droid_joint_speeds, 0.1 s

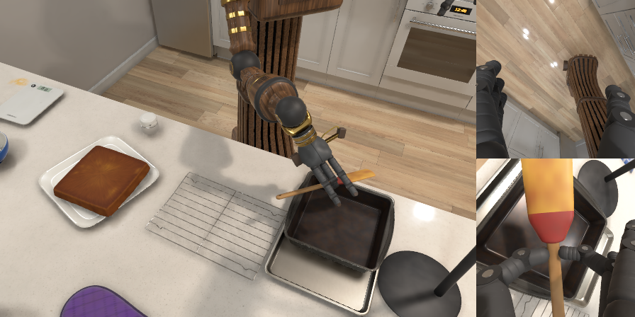R joints 30 3 79 25 -78 3, 723 -173 1052, 49 37 -79, 87 -14 48, 9, tips 0 -16 129, 23 89 140, 0 11 131, -23 77 145. L joints -10 141 121 -47 57 -68, 436 370 1322, 0 0 -100, 0 -100 0, 126, tips 0 76 145, 23 -74 147, 0 -74 147, -23 -74 147. Torso joints 940. Camera 1218 -609 1818, -64 22 -74, 33 94 0

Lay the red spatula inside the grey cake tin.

[0.49, -0.15, -1.16, 0.08, 0.44, -0.60, 1.00, 0.000, 0.000, 0.000, 0.000, 0.000, 0.000, 0.000, 0.000, 0.000, 0.000, 0.000, 0.000, 0.00, 0.01, 0.00, 0.00, 0.00, 0.00, 0.00, 0.000, 0.000, 0.000, 0.000, 0.000, 0.000, 0.000, 0.000, 0.000, 0.000, 0.000, 0.000, 0.000]
